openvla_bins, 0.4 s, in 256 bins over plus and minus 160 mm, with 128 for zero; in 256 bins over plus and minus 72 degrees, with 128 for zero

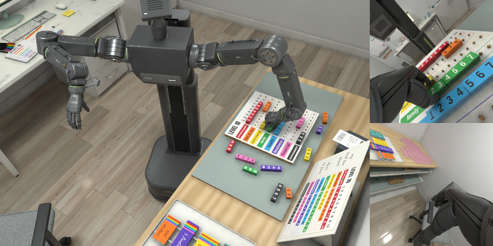R -426 -19 1421, 7 66 75, -21 74 -64, 81, tips 13 -10 103, 18 89 104, 3 90 105, -11 90 102, -24 88 86. L 410 14 1601, 8 66 75, 82 38 -42, 7, tips 13 -26 104, 13 -55 105, 5 -37 59, -8 -30 54, -18 -33 48. Base. Camera 2099, -8 -66 -75

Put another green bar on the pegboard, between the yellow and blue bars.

128 128 128 128 128 128 255 128 128 128 128 128 128 128 128 128 128 128 128 128 128 128 127 126 127 128 128 128 26 128 135 130 127 121 130 128 128 128 128 128 128 128 128 128 128 128 128
